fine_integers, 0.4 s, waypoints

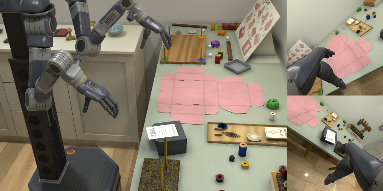R 346 -418 191, 0 1 -100, 100 0 0, 96, tips 15 -12 123, 21 106 124, 4 106 125, -13 107 122, -28 104 102. L 504 -8 262, 0 1 -100, -100 0 0, 96, tips 15 12 123, 21 -106 124, 4 -106 125, -13 -107 122, -28 -104 102. Base. Camera 704 -1518 978, -15 83 -54, 99 14 -4
34591,-41805,19095,-22168,-22166,-24,9600,1495,-1202,12307,2111,10564,12424,395,10632,12533,-1254,10667,12163,-2815,10435,10223,50383,-844,26220,-22197,22207,122,9600,1506,1199,12309,2110,-10567,12423,401,-10621,12530,-1254,-10689,12154,-2814,-10438,10222,0,0,0

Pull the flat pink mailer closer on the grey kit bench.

34387,-41405,19331,-22201,-22204,14,9600,1492,-1200,12307,2113,10562,12425,393,10631,12533,-1256,10666,12164,-2816,10434,10224,50155,-390,26328,-22217,22215,26,9600,1506,1199,12309,2110,-10567,12423,401,-10620,12530,-1254,-10689,12154,-2814,-10438,10222,-68,62,19
